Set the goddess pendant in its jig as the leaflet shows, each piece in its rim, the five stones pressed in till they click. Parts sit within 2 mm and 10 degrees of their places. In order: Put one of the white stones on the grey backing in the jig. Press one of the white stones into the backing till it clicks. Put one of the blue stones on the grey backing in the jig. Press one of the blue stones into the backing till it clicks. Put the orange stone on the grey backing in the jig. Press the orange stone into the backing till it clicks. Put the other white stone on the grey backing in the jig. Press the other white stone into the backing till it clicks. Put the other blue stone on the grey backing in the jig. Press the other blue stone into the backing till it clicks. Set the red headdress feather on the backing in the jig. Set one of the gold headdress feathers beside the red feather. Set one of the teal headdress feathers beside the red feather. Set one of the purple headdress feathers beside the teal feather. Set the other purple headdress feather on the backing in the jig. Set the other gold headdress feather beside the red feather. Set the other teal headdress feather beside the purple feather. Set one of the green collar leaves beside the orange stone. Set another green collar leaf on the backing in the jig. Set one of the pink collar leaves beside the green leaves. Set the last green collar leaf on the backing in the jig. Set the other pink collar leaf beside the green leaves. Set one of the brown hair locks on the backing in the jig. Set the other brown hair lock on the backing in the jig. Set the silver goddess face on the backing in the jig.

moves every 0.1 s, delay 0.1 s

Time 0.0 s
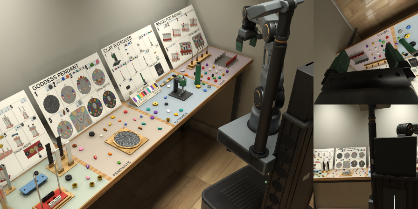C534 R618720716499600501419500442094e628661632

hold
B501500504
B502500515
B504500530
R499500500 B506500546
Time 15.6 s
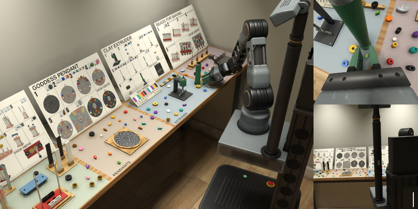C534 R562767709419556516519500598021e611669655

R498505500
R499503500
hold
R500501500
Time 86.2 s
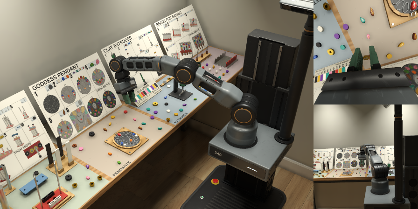C534 R464753623534591475440500420021e529704615

R494500463500464500500
R495500463500464500500
R495500463500464500500
R496502463499464500500
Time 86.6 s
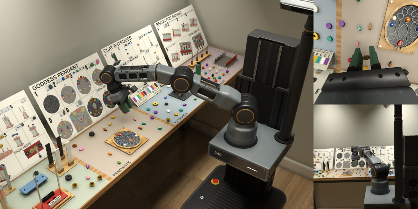C534 R462753609541591493483500401021e525707603

R497505463500464500500
R498511467500468500500
R498516471500472500500
R498519479500480500500
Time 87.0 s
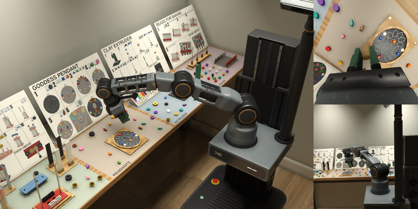C534 R461758594540591513531500405021e525706592

R499519487500488500500
R500515495
R500510499
hold
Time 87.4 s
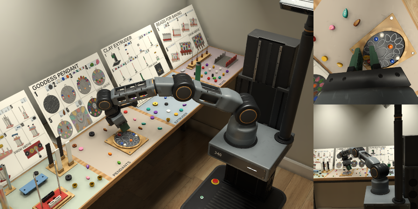C534 R461764591538591518541500409021e525707589

R500501500500500500500
hold
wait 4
R501503499499499500500
R501506498
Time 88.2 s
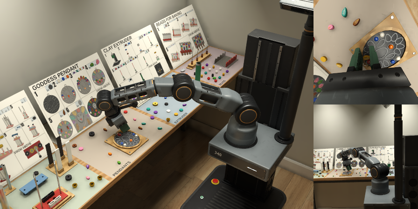C534 R461765591538591517542500409021e525706589

R501506499500499501500
R500505499
R500503500
R500503500500500500510
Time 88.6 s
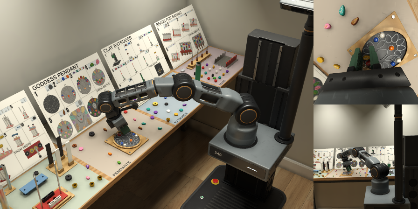C534 R461767590537591518543500410021e525706589

R500501500500500500503
hold
hold
hold
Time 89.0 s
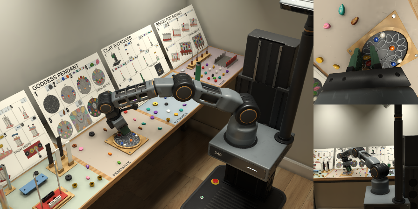C534 R461767590537591518543500410024e525706589

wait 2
R500495500
R500490500
R501483501500499500500
R505481502500497499514
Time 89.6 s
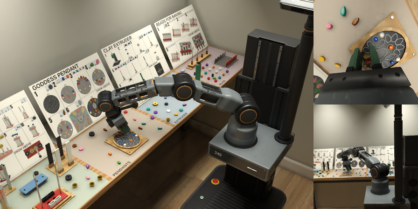C534 R461763590537591518543500410024e526705589

R514485506501491498500
R524492510502483497500
R537496514503473496500
R546498517504466496500
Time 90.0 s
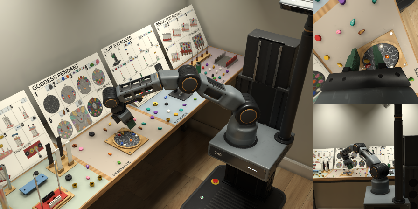C534 R471759595535589529564500423038e534691588

R552498520505462496500
R553498520505462496500
R548501517505465497500
R541504514505470498500
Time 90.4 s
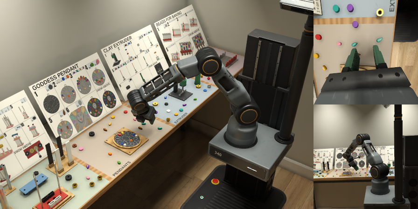C534 R493759603517585550595501467038e555672588

R529510510504478498500
R517514506503487499500
R508513502501494499500
R503508501
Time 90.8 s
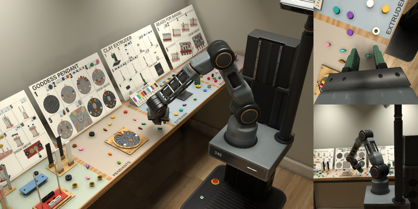C534 R502765606506582556600500490038e562668589

R500505500500500500500
R499504500
R500502500
hold
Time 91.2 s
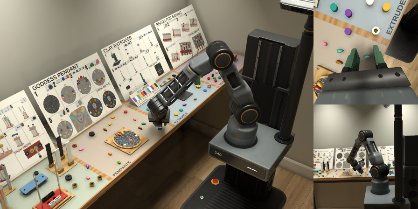C534 R502766606506582556599500490038e561668588

R500500500
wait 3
R500504500500500500492
R500507499
R499508499
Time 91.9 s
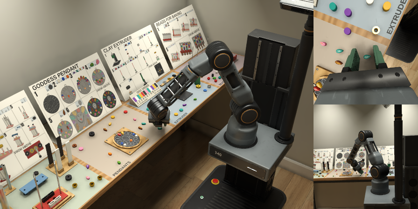C534 R502768606506582556599500490038e560669588

R499507500
R500506500
hold
R500501500
